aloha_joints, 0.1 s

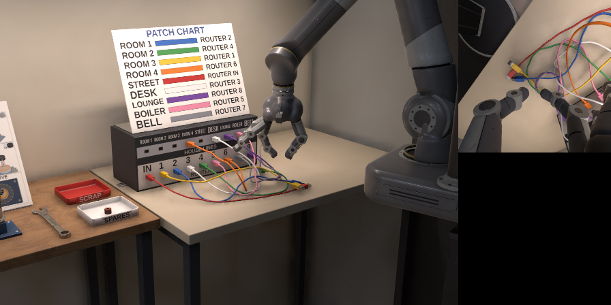R joints 6 11 14 127 -27 46 -18, 483 17 112, 8 -11 -99, 91 42 2, 21, tips 0 -23 176, 30 124 157, 0 21 178, -30 124 157. Torso joints 773. Base. Camera -402 1374 604, 59 -75 -29, -78 -62 0
[0.107, 0.193, 0.242, 2.220, -0.473, 0.798, -0.312, 0.14, 0.000, -0.023, 0.176, 0.030, 0.124, 0.157, 0.000, 0.021, 0.178, -0.030, 0.124, 0.157, 0.773, 0.000, 0.000, 0.000]

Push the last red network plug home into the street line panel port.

[0.097, 0.185, 0.198, 2.292, -0.430, 0.773, -0.074, 0.14, 0.000, -0.024, 0.176, 0.030, 0.124, 0.157, 0.000, 0.022, 0.178, -0.030, 0.124, 0.157, 0.773, 0.000, 0.000, 0.000]
